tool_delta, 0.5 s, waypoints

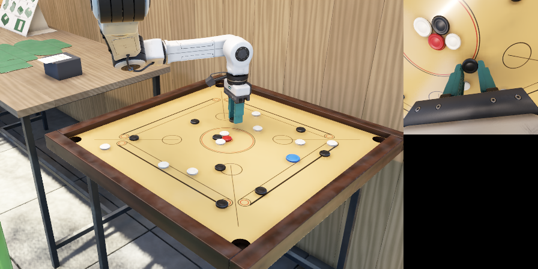R 113 581 1256, 0 100 1, -37 0 93, 30. Base. Camera 626, 0 46 89, 100 0 0

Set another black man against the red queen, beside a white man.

R515453517501500511496
